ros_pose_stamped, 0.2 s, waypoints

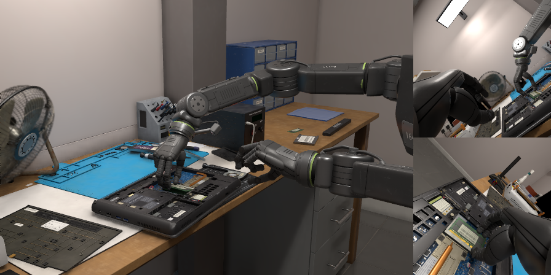R 672 -170 39, 6 7 -100, 64 77 10, 24, tips 12 23 104, 19 60 105, 5 60 105, -8 34 49, -18 34 44. L 539 62 146, 59 -49 -64, -49 42 -77, 23, tips 13 -22 105, 20 -57 106, 5 -57 105, -8 -34 55, -18 -33 50. Camera 730 846 450, -14 -95 -28, -99 14 0
right_pose: {position: {x: 0.6720, y: -0.1703, z: 0.0385}, orientation: {x: 0.339, y: 0.939, z: 0.045, w: 0.017}}
right_gripper: {position: 0.0242}
right_thumb: {thumb_x: 0.0124, thumb_y: 0.0232, thumb_z: 0.1037}
right_index: {index_x: 0.0195, index_y: 0.0599, index_z: 0.1051}
right_middle: {middle_x: 0.0052, middle_y: 0.0602, middle_z: 0.1051}
right_ring: {ring_x: -0.0080, ring_y: 0.0343, ring_z: 0.0492}
right_little: {little_x: -0.0176, little_y: 0.0343, little_z: 0.0443}
left_pose: {position: {x: 0.5393, y: 0.0618, z: 0.1458}, orientation: {x: -0.382, y: 0.822, z: -0.383, w: 0.180}}
left_gripper: {position: 0.0228}
left_thumb: {thumb_x: 0.0129, thumb_y: -0.0218, thumb_z: 0.1049}
left_index: {index_x: 0.0196, index_y: -0.0574, index_z: 0.1056}
left_middle: {middle_x: 0.0050, middle_y: -0.0570, middle_z: 0.1052}
left_ring: {ring_x: -0.0083, ring_y: -0.0339, ring_z: 0.0555}
left_little: {little_x: -0.0180, little_y: -0.0329, little_z: 0.0499}

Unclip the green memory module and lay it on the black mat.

right_pose: {position: {x: 0.6720, y: -0.1704, z: 0.0425}, orientation: {x: 0.339, y: 0.941, z: -0.012, w: -0.006}}
right_gripper: {position: 0.0173}
right_thumb: {thumb_x: 0.0130, thumb_y: 0.0257, thumb_z: 0.1037}
right_index: {index_x: 0.0195, index_y: 0.0562, index_z: 0.1050}
right_middle: {middle_x: 0.0051, middle_y: 0.0555, middle_z: 0.1048}
right_ring: {ring_x: -0.0081, ring_y: 0.0348, ring_z: 0.0478}
right_little: {little_x: -0.0172, little_y: 0.0343, little_z: 0.0442}
left_pose: {position: {x: 0.5394, y: 0.0618, z: 0.1452}, orientation: {x: -0.385, y: 0.819, z: -0.385, w: 0.180}}
left_gripper: {position: 0.0231}
left_thumb: {thumb_x: 0.0128, thumb_y: -0.0219, thumb_z: 0.1049}
left_index: {index_x: 0.0196, index_y: -0.0565, index_z: 0.1055}
left_middle: {middle_x: 0.0050, middle_y: -0.0564, middle_z: 0.1052}
left_ring: {ring_x: -0.0084, ring_y: -0.0345, ring_z: 0.0551}
left_little: {little_x: -0.0178, little_y: -0.0329, little_z: 0.0500}
